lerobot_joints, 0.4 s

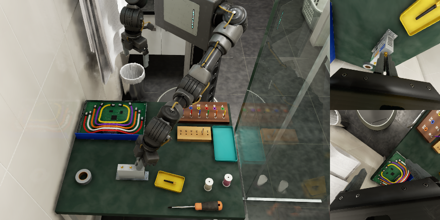R joints 142 -8 -129 101 -34 43 -158, 456 12 236, 0 0 -100, 0 100 0, 110. L joints 63 3 19 51 1 -95 -42, 778 331 92, 34 -19 -92, 47 88 -1, 8. Torso joints 655. Camera 1112 762 1077, -47 -42 -77, -66 75 0
{"right_j1.pos": 141.9, "right_j2.pos": -7.6, "right_j3.pos": -128.9, "right_j4.pos": 100.9, "right_j5.pos": -34.3, "right_j6.pos": 42.6, "right_j7.pos": -158.0, "right_grip.pos": 100, "left_j1.pos": 63.0, "left_j2.pos": 2.8, "left_j3.pos": 18.8, "left_j4.pos": 50.8, "left_j5.pos": 0.6, "left_j6.pos": -95.3, "left_j7.pos": -42.4, "left_grip.pos": 7, "t1.pos": 655.2}

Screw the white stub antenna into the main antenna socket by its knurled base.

{"right_j1.pos": 141.9, "right_j2.pos": -7.6, "right_j3.pos": -128.9, "right_j4.pos": 100.9, "right_j5.pos": -34.3, "right_j6.pos": 42.7, "right_j7.pos": -158.0, "right_grip.pos": 100, "left_j1.pos": 70.7, "left_j2.pos": 6.5, "left_j3.pos": 26.5, "left_j4.pos": 33.6, "left_j5.pos": -11.8, "left_j6.pos": -94.9, "left_j7.pos": -59.7, "left_grip.pos": 0, "t1.pos": 655.1}
